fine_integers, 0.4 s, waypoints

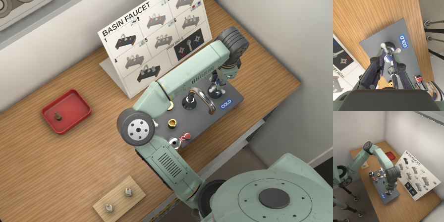R 533 -290 153, -1 0 -100, -90 44 0, 21. Base. Camera 222 269 1328, 27 -28 -92, -63 -77 5
53253,-29046,15254,16610,-26586,15,2063,0,0,0

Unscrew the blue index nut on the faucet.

53359,-29023,15259,15649,-27193,14,3082,4,6,2
